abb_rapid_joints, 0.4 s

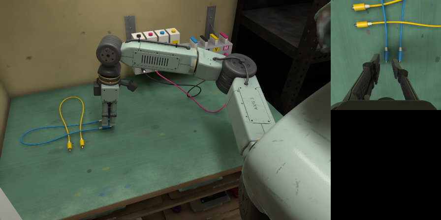R joints 42 99 -81 93 102 -90 -13, 772 83 50, 6 14 -99, 91 -41 0, 29. Torso joints 591. Base. Camera 128 339 628, 61 -47 -63, -61 -79 0
MoveAbsJ [42.0,99.3,-80.9,92.9,102.0,-89.9,-13.0], vmax, fine, tool0;
g_MoveTo 28.8;
Set_torso [591.2];
Set_base [0.0,0.0,0.0];

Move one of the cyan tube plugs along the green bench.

MoveAbsJ [42.3,97.3,-83.6,94.1,99.9,-87.2,-12.8], vmax, fine, tool0;
g_MoveTo 22.2;
Set_torso [592.4];
Set_base [-0.1,0.0,0.0];
